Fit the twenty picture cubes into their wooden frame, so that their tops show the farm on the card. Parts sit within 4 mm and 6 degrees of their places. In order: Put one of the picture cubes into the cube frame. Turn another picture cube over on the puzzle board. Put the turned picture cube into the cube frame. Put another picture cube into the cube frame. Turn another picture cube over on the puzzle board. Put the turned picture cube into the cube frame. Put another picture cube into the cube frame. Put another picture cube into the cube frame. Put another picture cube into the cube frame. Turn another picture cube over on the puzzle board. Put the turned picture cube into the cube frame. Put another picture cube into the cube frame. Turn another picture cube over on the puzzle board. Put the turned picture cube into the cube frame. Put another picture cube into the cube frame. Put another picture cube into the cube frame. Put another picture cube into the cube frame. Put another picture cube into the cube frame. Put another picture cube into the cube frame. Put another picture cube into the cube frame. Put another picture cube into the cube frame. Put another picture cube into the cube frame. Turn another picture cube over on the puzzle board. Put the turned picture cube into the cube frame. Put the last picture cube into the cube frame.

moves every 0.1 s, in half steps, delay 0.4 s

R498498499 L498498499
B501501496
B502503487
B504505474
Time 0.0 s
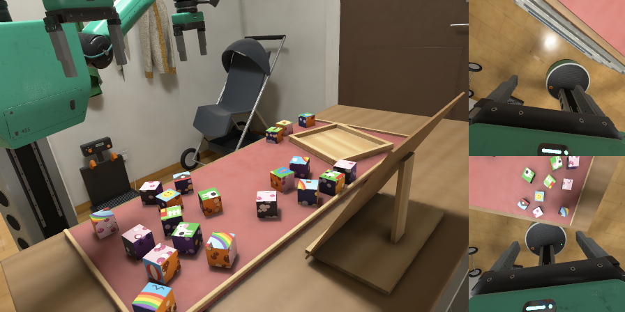C524 R435518403499600500458500409110e374478335 L466529514500600499458500409110e426465599

B507508461
R498500499 B509511449
B511513439
B513514431
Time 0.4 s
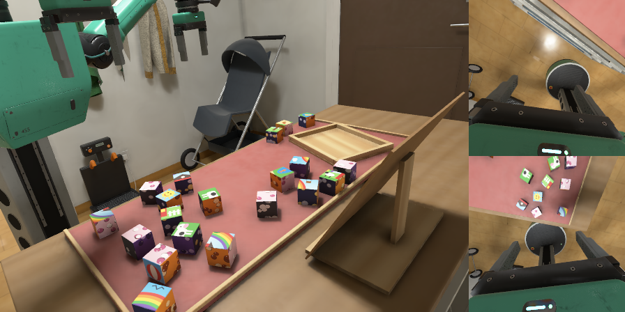C524 R433518399499600500454500411110e370478335 L469529508500600499453499412110e432465596

B514515425
B514516421
B514516421
B514515422
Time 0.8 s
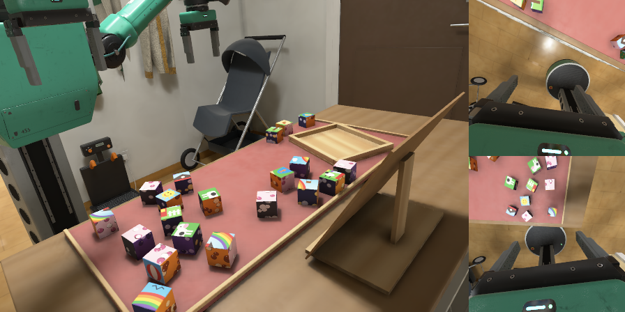C524 R424518385499600500438500421110e351478333 L479529486500600499438499422110e456464580

B513514426
L496498501 B512514433
B510512442
B509510453
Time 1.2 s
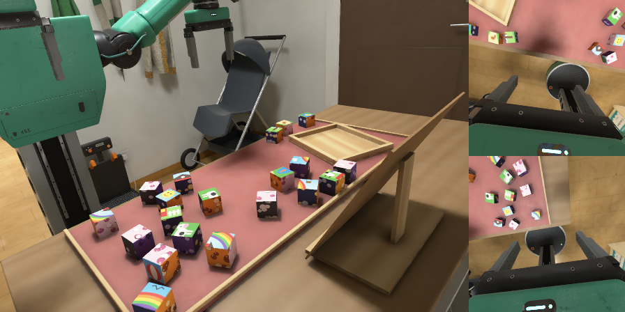C524 R411518372499600500424500435110e326478337 L485529460500600500423499436110e485464554

B506507465
B504505478
B501502490
hold
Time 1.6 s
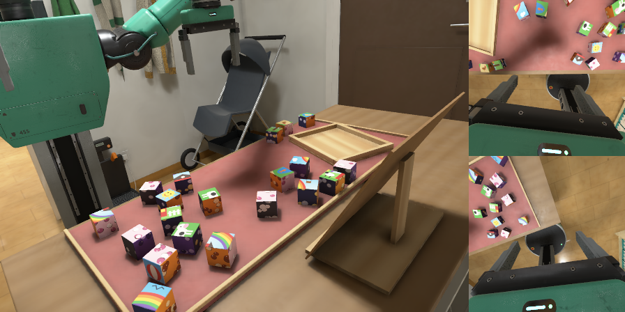C524 R397518363500600500413500450110e308478343 L486529436500600500413500451110e502465530

hold
hold
hold
R495500497 L504510515500496500460
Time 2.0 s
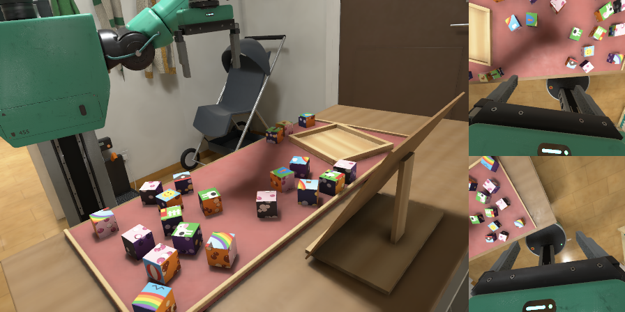C524 R394518362500600500412500453110e304478345 L485529432500600500411500453110e505465523

R491498496 L510524535502492499460
R486498494 L522548565502486499460
R483498490 L528566579499482498474
R485498490 L526572572500482500500
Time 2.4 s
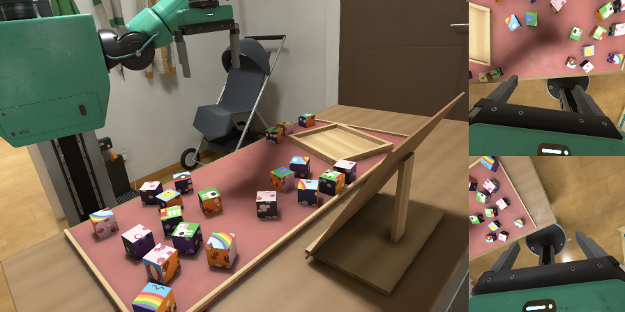C524 R394518361499600500412500453110e304478345 L486530433500600500412500452102e505466525

R487498491 L518564551500486500500e512604544
R487500489 L515558539502488499500e494546537
R482500488 L509566525501486498500e492518525
R480498487 L502588499501480498500e516548489
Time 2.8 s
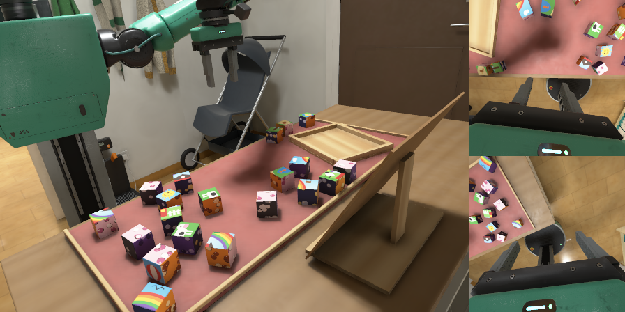C524 R392518360500600500412500453110e301479345 L491542447500600500418499443054e510488539

R482498488 L498590476500480500500e538620465
R491500488 L494560464500486500500e541680452
R492500494 L492528463499490498500e527692439
R491498496 L488516464499492498500e514654436
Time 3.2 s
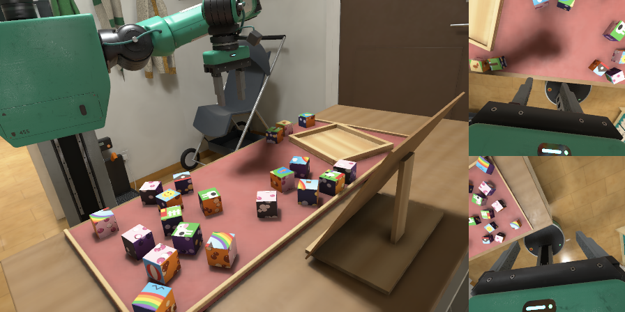C524 R388518357500600500412500453110e298480345 L494560450500600500426500432054e510497543

R489498497 L484516465499492498500e506610432
R489498497 L484516463499492498500
R490500492 L483518447500490500500
R487498489 L474520414500484500500e503584381
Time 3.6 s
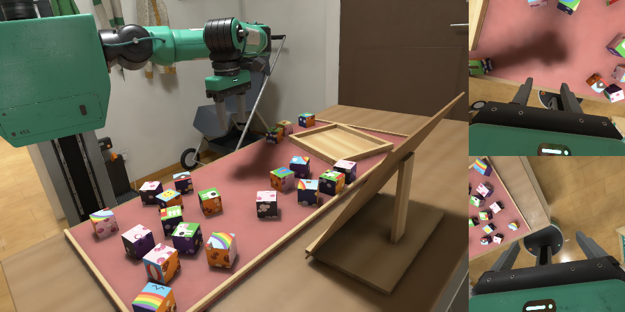C524 R387518355499600500412500453110e296481345 L493568443500600500432500427054e516531532

R481500484 L462522386499480498500e506554355
R477500484 L457518375499478498500e511510358
R477500485 L456514377499478498500e509486367
R478496487 L458510379498478499500e504468372
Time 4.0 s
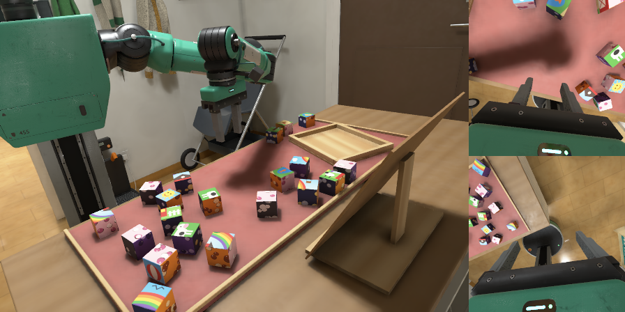C524 R385518354500600500412500453110e295481345 L490572432499600500437500422054e517549514

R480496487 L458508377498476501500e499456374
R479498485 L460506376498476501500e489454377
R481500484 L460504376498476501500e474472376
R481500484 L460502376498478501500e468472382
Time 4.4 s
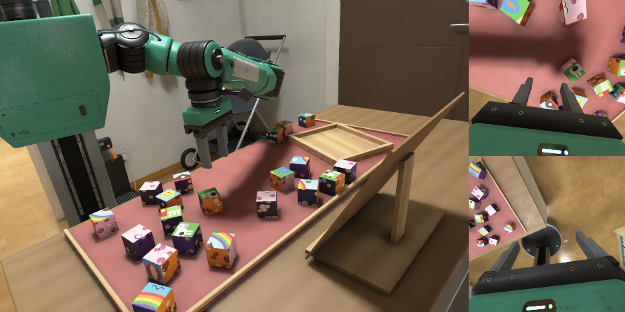C524 R381518350500600500412500453110e291483346 L480576402500600501453501412054e518548485

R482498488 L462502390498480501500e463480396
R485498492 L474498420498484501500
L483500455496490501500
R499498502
